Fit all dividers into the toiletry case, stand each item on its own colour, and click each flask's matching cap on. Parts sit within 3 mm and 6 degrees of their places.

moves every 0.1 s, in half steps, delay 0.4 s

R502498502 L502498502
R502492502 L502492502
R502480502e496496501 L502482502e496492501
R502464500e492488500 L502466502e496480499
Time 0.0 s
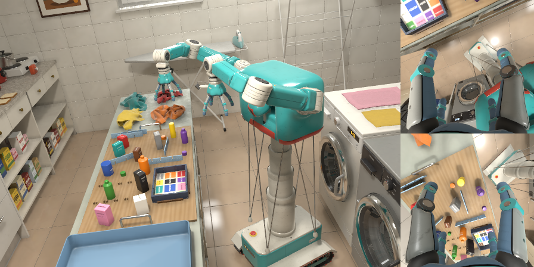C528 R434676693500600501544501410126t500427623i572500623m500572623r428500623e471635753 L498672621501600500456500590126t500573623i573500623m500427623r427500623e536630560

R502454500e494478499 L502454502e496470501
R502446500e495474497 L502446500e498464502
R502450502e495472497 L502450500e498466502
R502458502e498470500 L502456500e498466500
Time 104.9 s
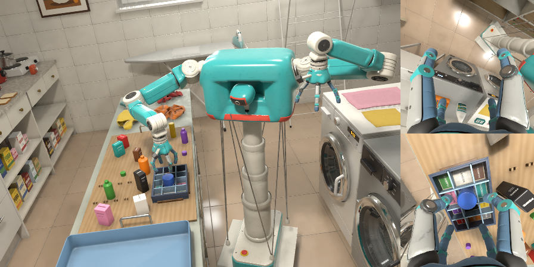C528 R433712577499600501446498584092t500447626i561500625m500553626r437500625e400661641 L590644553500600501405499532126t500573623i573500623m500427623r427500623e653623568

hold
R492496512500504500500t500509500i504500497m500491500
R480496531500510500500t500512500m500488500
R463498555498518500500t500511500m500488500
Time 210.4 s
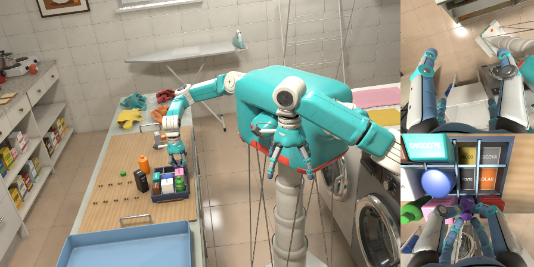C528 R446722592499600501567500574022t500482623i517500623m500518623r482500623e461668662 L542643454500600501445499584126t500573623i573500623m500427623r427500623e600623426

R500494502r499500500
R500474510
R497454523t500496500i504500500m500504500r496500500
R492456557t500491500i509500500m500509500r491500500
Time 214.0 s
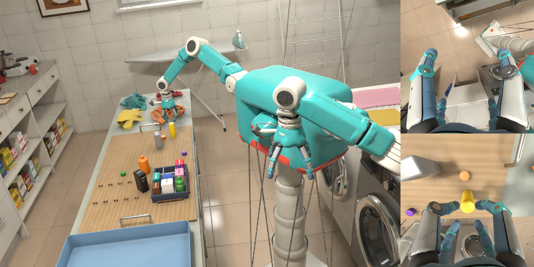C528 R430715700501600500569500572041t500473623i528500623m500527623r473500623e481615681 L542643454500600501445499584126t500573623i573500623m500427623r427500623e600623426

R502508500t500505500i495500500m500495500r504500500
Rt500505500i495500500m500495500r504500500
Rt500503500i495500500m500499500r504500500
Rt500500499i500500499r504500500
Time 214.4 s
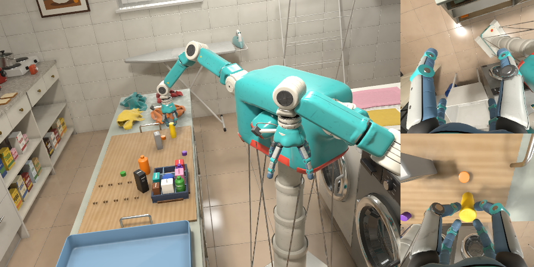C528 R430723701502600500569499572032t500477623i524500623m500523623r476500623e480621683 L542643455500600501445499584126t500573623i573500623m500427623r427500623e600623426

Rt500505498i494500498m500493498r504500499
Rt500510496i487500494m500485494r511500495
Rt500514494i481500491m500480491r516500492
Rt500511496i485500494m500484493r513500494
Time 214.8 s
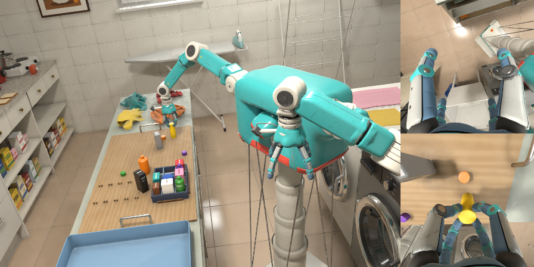C528 R430723700501600500569499572029t500479624i521500624m500522624r479500623e480621683 L542643454500600501445499584126t500573623i573500623m500427623r427500623e600623426

Rt500510495i486500494
hold
hold
R500472500
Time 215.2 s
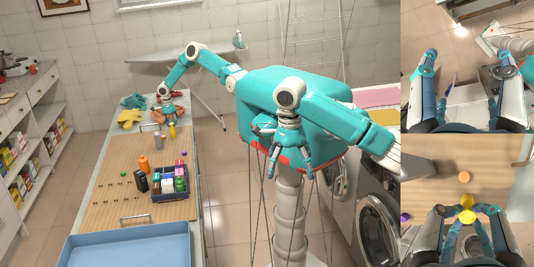C528 R430723700502600500569499572026t500481623i520500623m500520624r480500623e480621683 L542643454500600501445499584126t500573623i573500623m500427623r427500623e600623426

R499446494
R499426476
R498418453
R495430430
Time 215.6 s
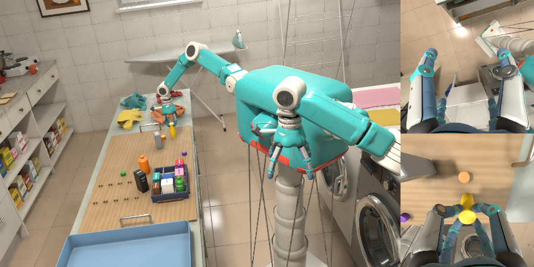C528 R430721700502600500569499572026t500481623i520500623m500520624r480500623e480619683 L542643455500600501445500584126t500573623i573500623m500427623r427500623e600623426

R493450413
R491466406
R490478402498500500500
R491488397
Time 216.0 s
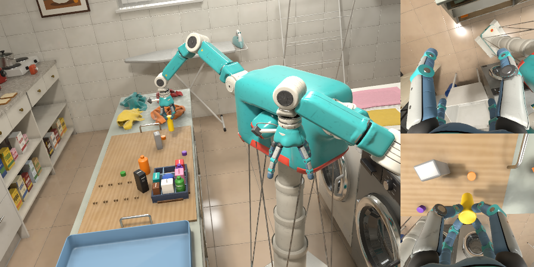C528 R429705691501600500569499572026t500481623i520500623m500520624r480500623e483606678 L542643454500600501445499584126t500573623i573500623m500427623r427500623e600623426

R491494397
R491498397
R492498399500498498500
R495500403
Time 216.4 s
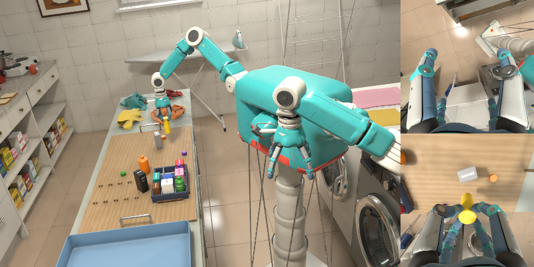C528 R427700669501600500569499572026t500481623i520500623m500520624r480500623e483602675 L542643454500600501445500584126t500573623i573500623m500427623r427500623e600623426

R495498411498500500500
R493496413e477650542
R489496406e459652509
R489496394
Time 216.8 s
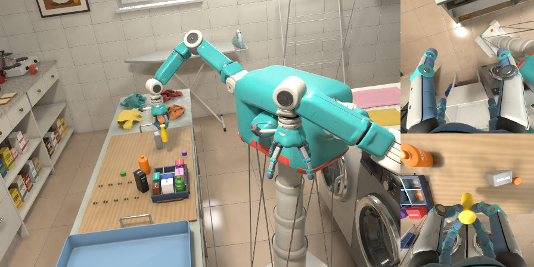C528 R425701647502600501568498573026t500481623i520500623m500520624r480500623e479611677 L542644454500600501445499584126t500573623i573500623m500427623r427500623e600623426

R490496392500498500500t500511495i484500492m501482491r515500493
R493496393t500512495i483500492r516500492
R494496399500498500500
R493496403
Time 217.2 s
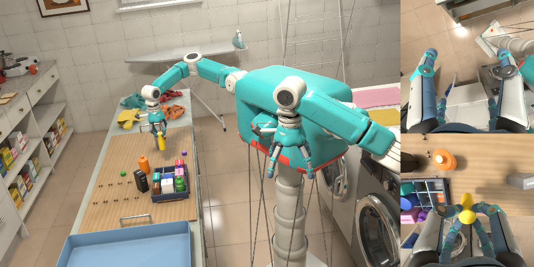C528 R423700626501600500568499573026t500481623i520500623m500520624r480500623e471640680 L542643455500600501445500584126t500573623i573500623m500427623r427500623e601622426

R491496406t500510496i486500494m501485493r512500494
R495498421m501485493
R498498445m501485493
R500496471m501485493
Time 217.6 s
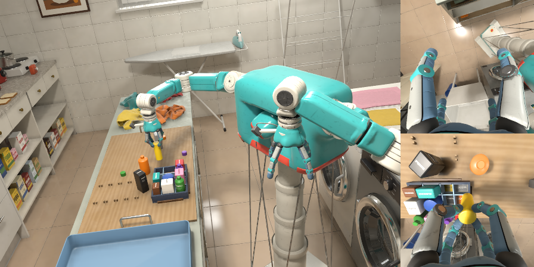C528 R421700604501600500568499574026t500481623i520500623m500520623r480500623e458654665 L542643455500600501445500584126t500573623i573500623m500427623r427500623e601622426

R500496490
R502498500500498500500
hold
hold
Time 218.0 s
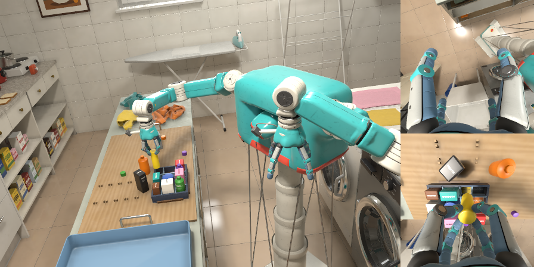C528 R420700591501600500568499574026t500481623i520500623m500520623r480500622e453658654 L542644454500600501445499584126t500573623i573500623m500427623r427500623e601622426

R502504502500500502500
R502518502502500502500
R504532501502500502500
R502542502
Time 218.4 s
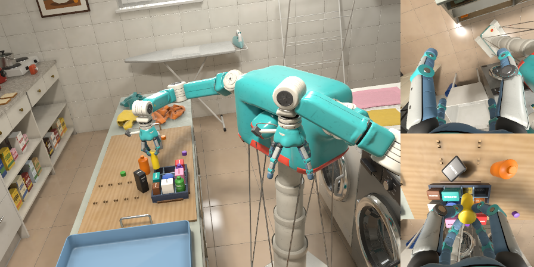C528 R420700590501600500567499574026t500481623i520500623m500520623r480500622e453658654 L542643454500600501445499584126t500573623i573500623m500427623r427500623e601622426

R502538502
R502530502
R502518500
hold
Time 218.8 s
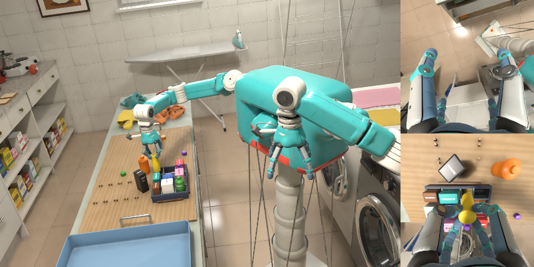C528 R420707591500600501567499574026t500481623i520500623m500520623r480500622e453661654 L542644454500600501445499584126t500573623i573500623m500427623r427500623e601622426

hold
R500496502
hold
R500496502
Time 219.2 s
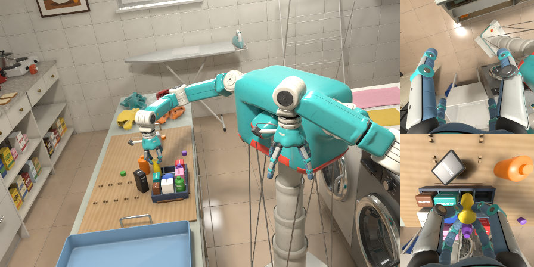C528 R420712590500600501567499574026t500481623i520500623m500520623r480500622e454663654 L542644454500600501445499584126t500573623i573500623m500427623r427500623e601622426

R500496502
R500496502
R500496502
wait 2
R502502500
R502506498
R502512498
R502518500
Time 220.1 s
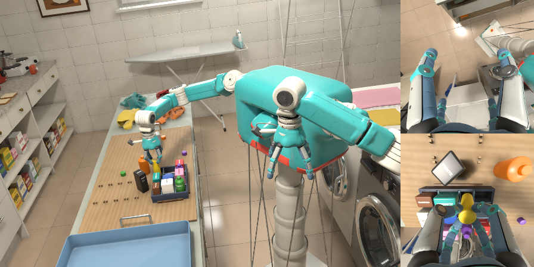C528 R420712591500600501567499574026t500481623i520500623m500520623r480500622e454663654 L542643454500600501445499584126t500573623i573500623m500427623r427500623e601622426

R502526502
R502530502
R502526502
R500520500
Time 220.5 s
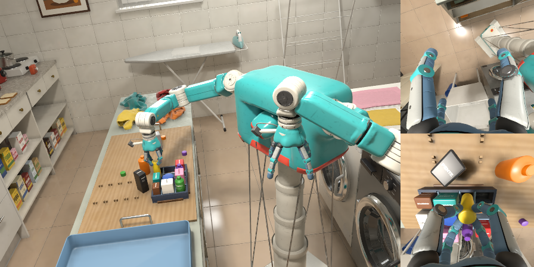C528 R420715590500600501567499574026t500481623i520500623m500520623r480500622e454664653 L542644454500600501445499584126t500573623i573500623m500427623r427500623e601622426

R500510500
hold
Rm501485493
Rm501485493
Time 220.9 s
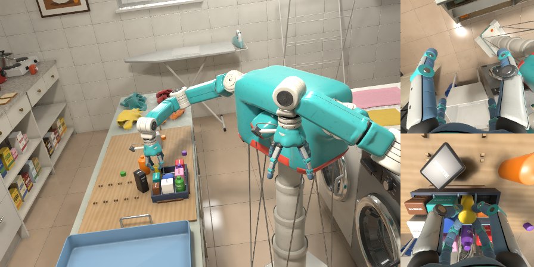C528 R420721590500600501567499574026t500481623i520500623m500520623r480500622e455667653 L542643454500600501445499584126t500573623i573500623m500427623r427500623e601622426

Rt500508496i489499495m501488495r509499496
Rt500503499i496500499m500496499r503500499
Rt500499500i501500500m500501500r499500500
Rt500498500i502500500m500502500r498500500
Rt500497500i503500500m500503500r497500500
Rt500496500i504500500m500503500r497500500
Ri503500500
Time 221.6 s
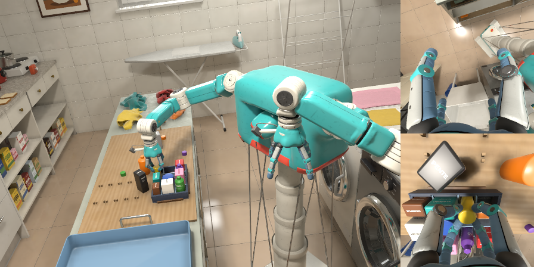C528 R420721590500600501567499574028t500480624i521500623m500522624r479500623e455667653 L542643454500600501445499584126t500573623i573500623m500427623r427500623e601622426

Rr499500500
Rm500501499
hold
hold
Rr499500500
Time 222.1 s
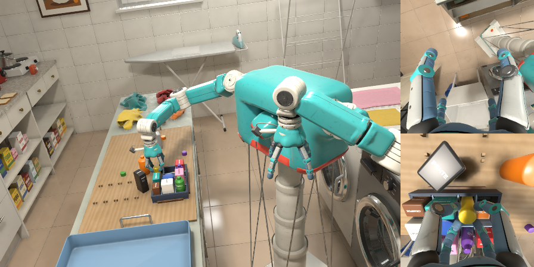C528 R420721590500600501567499574037t500475624i525500623m500525623r476500623e455667653 L542643454500600501445499584126t500573623i573500623m500427623r427500623e601622426

R502494502
R502476502
R500458500
R500454500
R502460500
R502476500
R500490502
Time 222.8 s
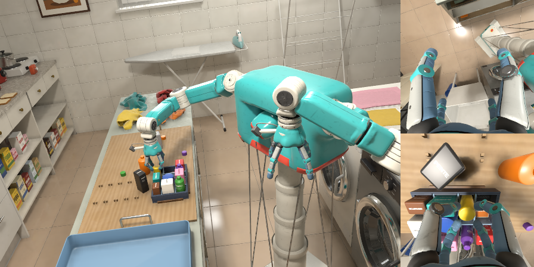C528 R420717590500600501567499574037t500475624i525500623m500525623r475500623e455665653 L542643454500600501445499584126t500573623i573500623m500427623r427500623e601622426

hold
hold
hold
hold
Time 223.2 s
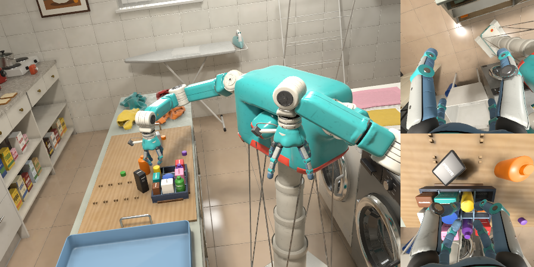C528 R420712590500600501567499574037t500475624i525500623m500525623r475500623e454663653 L542644454500600501445499584126t500573623i573500623m500427623r427500623e601622426

R502498500
hold
R502498500
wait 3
Rt500493502i511500502m500507503r489500503
Rt500478504i530500504m500522504r465500503
Rt500464502i550500497m500537502r444500494
Rt500465498i552500488m500539497r443500484
Rt500473496i536500486
Rt500486496
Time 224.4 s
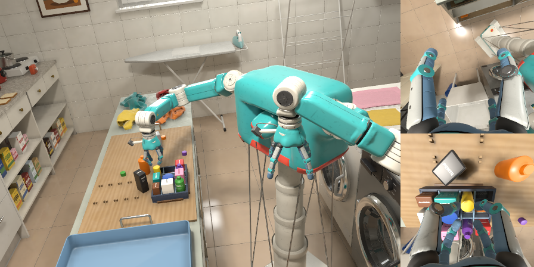C528 R420712590500600501567499574045t500471625i531500625m500529625r469500625e454663653 L542643454500600501445499584126t500573623i573500623m500427623r427500623e601622426

Rt500494498i511500493r493500494
Rt500499499i507500495
R501498504t500505500i507500494m500496500r498500498
R499498525498504500500t500513500i505500496m500488500
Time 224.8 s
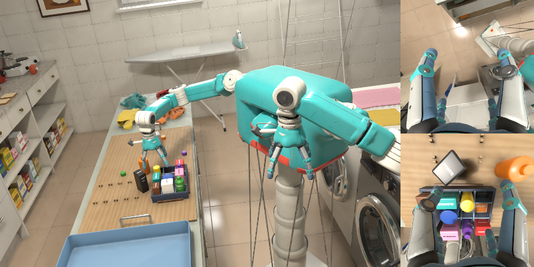C528 R420712590500600501567499574126t500430624i584500617m500569624r409500613e454663653 L542643454500600501445499584126t500573623i573500623m500427623r427500623e601622426

R497498550496510499500t500512500m500488500
R493498577496514499500t500510500m500489500e532486561
R490498594496516499500t500506500m500489500
R492498602493518497500t500505500m500488500
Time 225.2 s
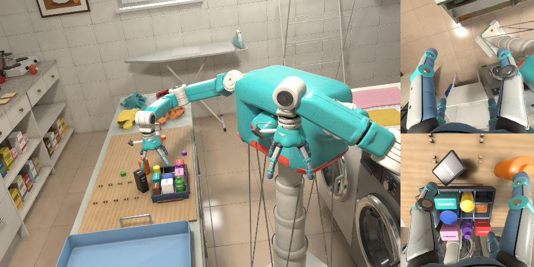C528 R420712591500600501567499574125t500431624i594500610m500569623r407500611e455662655 L542644454500600501445499584126t500573623i573500623m500427623r427500623e601622426

R490498603493518497500t500505500m500489500
R490498603495518497500t500506500m500489500
R490498603495518497500t500507500m500488500
R490498603495518497500t500508500m500488500
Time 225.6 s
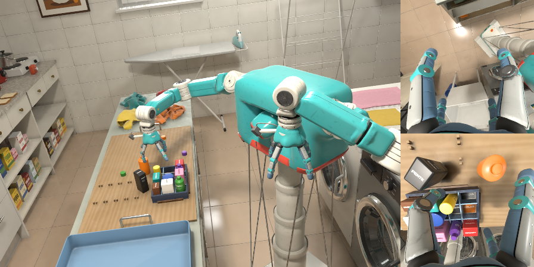C528 R418712608501600498575501566097t500444624i597500608m500554623r407500611e463657670 L542643454500600501445499584126t500573623i573500623m500427623r427500623e601622426

R490498603495520497500t500508500m500488500
R491498605495520497500t500508500m500489500
R491500605495518495500t500511500m500494500
R490500603495518495500t500512500m500496500
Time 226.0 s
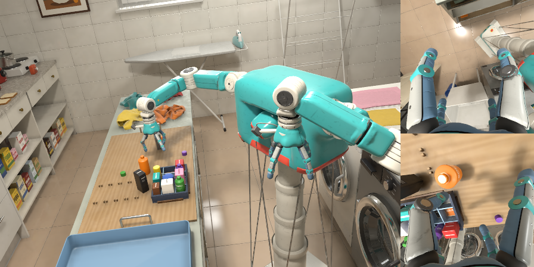C528 R416712630503600493583502555075t500451624i597500608m500540623r406500611e472647680 L542643454500600501445499584126t500573623i573500623m500427623r427500623e601622426

R491500598495518497500t500505499m500497499
R493502590497516497500t500504498i498500502m500491497r498500498
R495504577497512497500t500504500i499500500m500499500
R496508556498508498500t500505499m500496499
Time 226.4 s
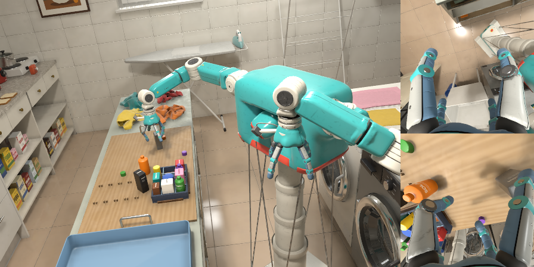C528 R414713653505599488590501543053t500463624i597500608m500529623r406500611e477641685 L542643454500600501445499584126t500573623i573500623m500427623r427500623e601622426

R498510537500506498500t500509498i498500502m500490497r500500499
R500504516t500502501i503500497m500503501r497500497
R499500504t500499501i503500497r498500498
Ri503500497r495500496
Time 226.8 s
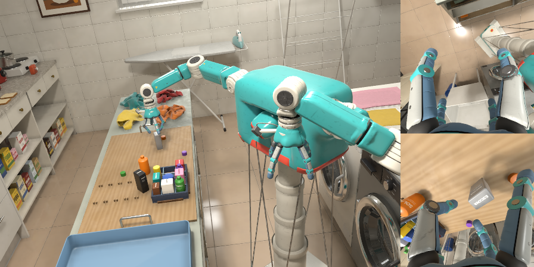C528 R412713671505599484595500533041t500470623i595500610m500524622r407500611e479642686 L542643454500600501445499584126t500573623i573500623m500427623r427500623e601622426

Ri502500498
Ri502500498r497500497
Rr498500498
R502500500i502500498r498500498
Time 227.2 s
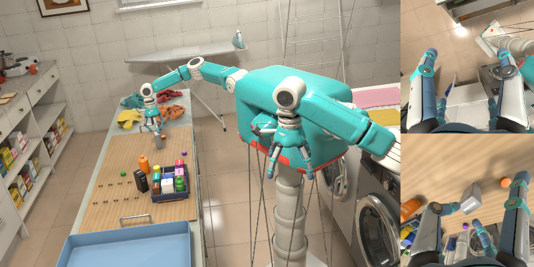C528 R412715674506599484595499531039t500473623i593500611m500525623r408500612e479643686 L542643454500600501445499584126t500573623i573500623m500427623r427500623e601622426

R500512502i502500498r498500498
R500528502500500502500t500504500i504500496m500496500r497500497
R500532502m500495500
R500528502t500504500m500495500r497500497
R500516500t500504500m500495500
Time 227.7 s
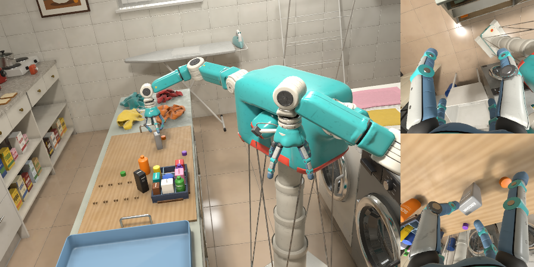C528 R412715674506599484595499531042t500472623i592500612m500527623r406500611e478644686 L542643454500600501445499584126t500573623i573500623m500427623r427500623e601622426

Rt500504500m500495500
Rt500504500m500494500
Rt500502499m500495498
R502494500t500507496i502500498m500488494r499500499
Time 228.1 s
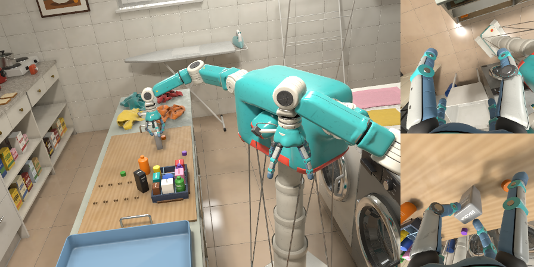C528 R412722675505599484595500531033t500477623i592500612m500523623r407500611e478648685 L542643454500600501445499584126t500573623i573500623m500427623r427500623e601622426

R503472493500502500500t500513494i499500501m500482490r501500501
R502448483t500514493i497500503m500481490r504500503e503466505
R506440452500506500500i496500503r505500503e505458503
R511446420500508500500t500514494i496500503r505500503e500462500
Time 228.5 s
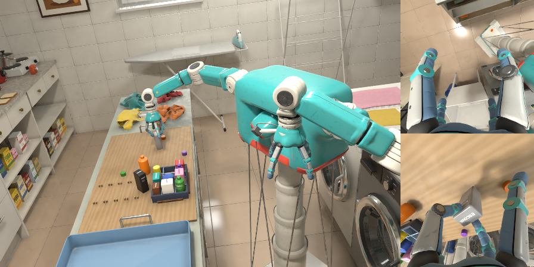C528 R412722674505599485595500531028t500478623i592500612m500520623r407500612e478648686 L542643454500600501445499584126t500573623i573500623m500427623r427500623e601622426

R511460401500510500500i496500503r506500504e495472495
R511476395500512500500r506500503
R513488393500512498500r506500503
R513494391498510498500r506500503
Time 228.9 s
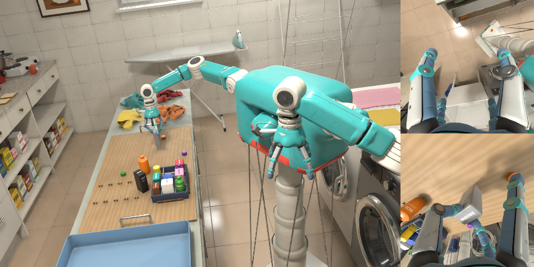C528 R413711664504599485596500527027t500479623i588500615m500519623r413500616e479639686 L542643454500600501445499584126t500573623i573500623m500427623r427500623e600622426

R513496391498510500500r505500503
R515498392500512500500
R513498393500512500500
R513500395500510500500
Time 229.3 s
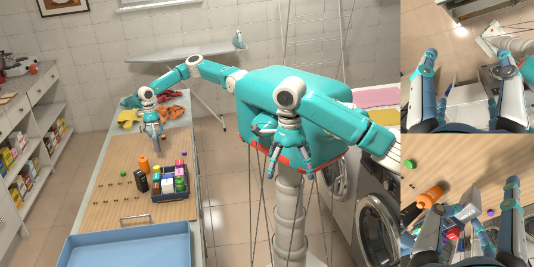C528 R415708641503599484598500519027t500479623i585500617m500519623r420500620e475640683 L542643454500600501445500584126t500573623i573500623m500427623r427500623e601622426

R513502409500510500500
R510502424498508500500
R508506443498506500500
R506508462
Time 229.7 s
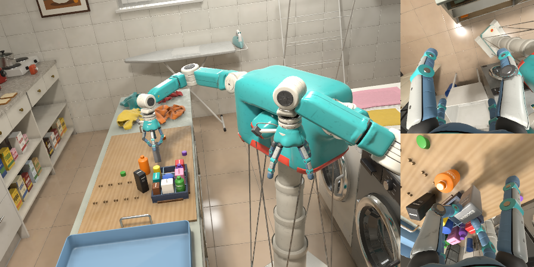C528 R418709617502599485599500511027t500479623i585500618m500519623r424500622e468650677 L542643454500600501445499584126t500573623i573500623m500427623r427500623e601622426

R504506481500502498500
hold
R502498502
hold
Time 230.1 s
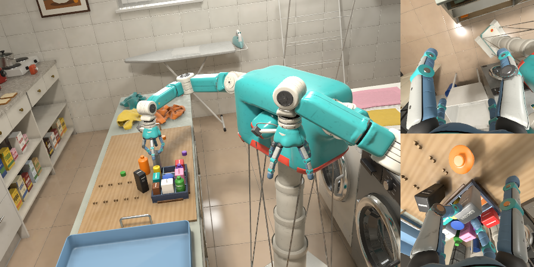C528 R419711604501599484600500506027t500479623i585500618m500519623r424500622e463656670 L542643454500600501445499584126t500573623i573500623m500427623r427500623e601622426

hold
hold
R502502502498500500500
R502508502496502501500
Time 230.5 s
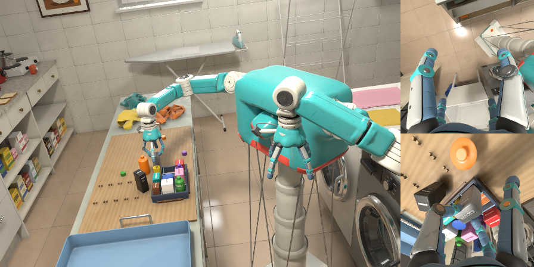C528 R419711603501599484600499505027t500479623i585500618m500519623r424500622e462657669 L542643454500600501445499584126t500573623i573500623m500427623r427500623e601622426

R502512502
R502516502
R502524500
R502532500
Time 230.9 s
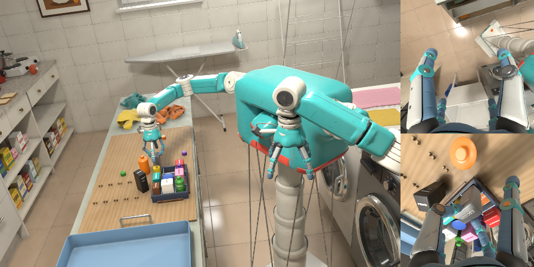C528 R420712603501598483600500505027t500479623i585500618m500519623r424500622e463657670 L542644454500600501445499584126t500573623i573500623m500427623r427500623e601622426

R500530502
R500522502
R502510500
hold
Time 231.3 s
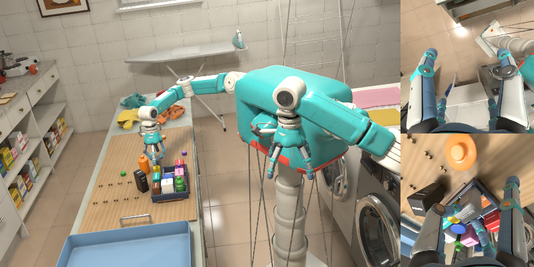C528 R420718603501598482600500505027t500479623i585500618m500519623r424500622e463660669 L542644454500600501445499584126t500573623i573500623m500427623r427500623e601622426

hold
hold
R502506500t500510495m500486494
Rt500503499m500495499
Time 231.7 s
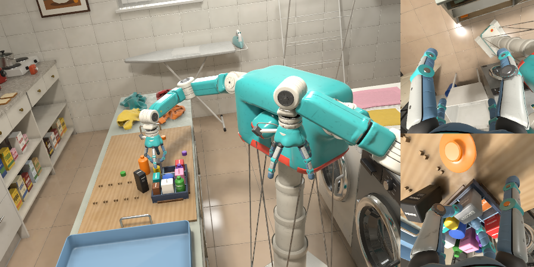C528 R420720603500598482600500505026t500480623i585500618m500519622r424500622e464661669 L543643454500600501445499584126t500573623i573500623m500427623r427500623e601622426

Rt500499500m500501500
Rt500498500m500502500
Rt500497500m500503500
Rt500496500m500504500
Rt500496500i505500496m500505500r490500495
Ri508500494r488500493
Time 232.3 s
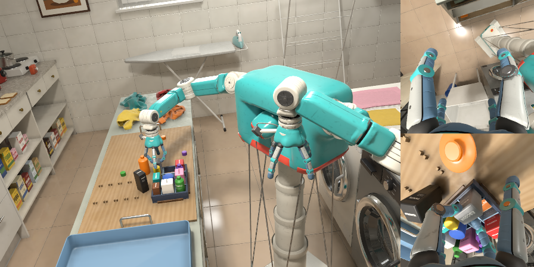C528 R420721603501598482600500505030t500478623i585500618m500521623r424500622e464662669 L542644454500600501445499584126t500573623i573500623m500427623r427500623e601622426

Ri506500495r490500493
Rr490500492
Ri505500496r489500491
Ri506500495
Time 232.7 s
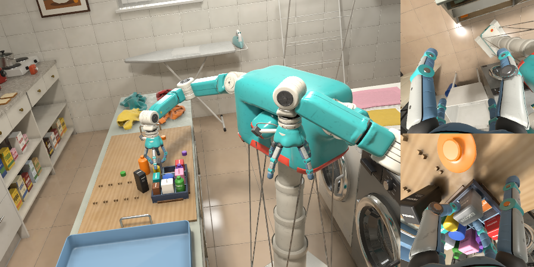C528 R420721603501598482600500505038t500474623i586500617m500525623r418500619e464662669 L542643454500600501445499584126t500573623i573500623m500427623r427500623e601622426

R500492500
R497474497500496502500r498500498
R492456490503490503500t500497500m500503500r497500497
R475452469510472506500r498500498
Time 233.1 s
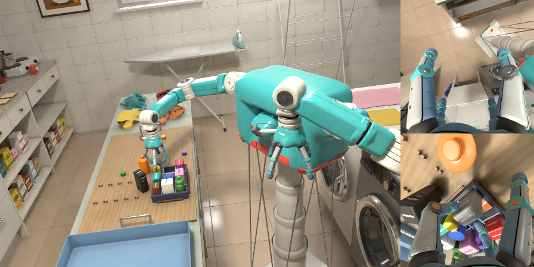C528 R420721603501598482600500505040t500473623i593500611m500527623r409500613e464662669 L542643454500600501445499584126t500573623i573500623m500427623r427500623e601622426

R458460448516454509500r498500498
R448476434521444510500
R446490430523440509500r498500498
R454500439520446508500r495500496
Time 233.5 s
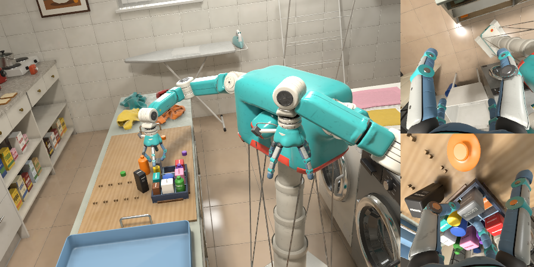C528 R418715601500599484599502511043t500472623i595500610m500528623r407500612e460660665 L542643455500600501445499584126t500573623i573500623m500427623r427500623e601622426

R465504454517458504500
R477508470511472504500
R485508481507482503500
R494506491
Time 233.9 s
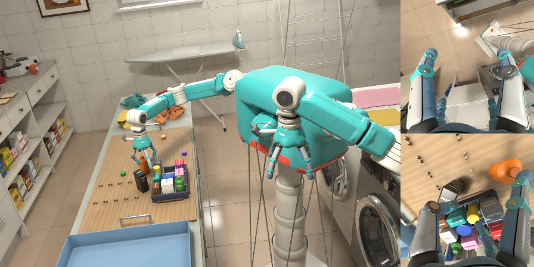C528 R406711587498600499586502551046t500470623i595500610m500530623r409500613e449661644 L542644454500600501445499584126t500573623i573500623m500427623r427500623e601622426

hold
hold
hold
hold
